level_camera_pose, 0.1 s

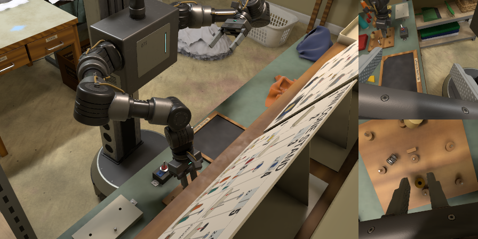R 75 937 683, 23 94 -24, -72 0 -69, 28. L 190 672 1146, -58 48 -66, -55 36 75, 110. Base. Camera 980, 3 68 73, 100 -4 0
R519734421523594476428500431028 L548668537442548434445536575110 B500500500

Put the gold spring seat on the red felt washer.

R518737421
